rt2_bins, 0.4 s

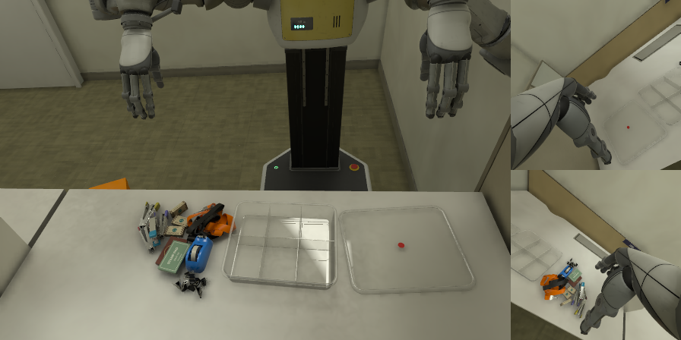R 559 -376 1111, 0 0 -100, 100 0 0, 104, tips 9 -10 133, 25 112 135, 7 113 135, -11 113 131. L 627 198 1146, 0 0 -100, -100 0 0, 104, tips 9 10 133, 24 -112 135, 6 -109 136, -11 -112 132. Camera 1240 -21 1546, -70 -15 -69, -11 99 -11

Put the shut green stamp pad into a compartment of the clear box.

0 128 128 128 128 128 128 0 128 128 128 128 128 128 128 128 128 128 128 128 128 128 128 128 128 128 73 128 128 128 124 128 128 129 170 87 129 178 80
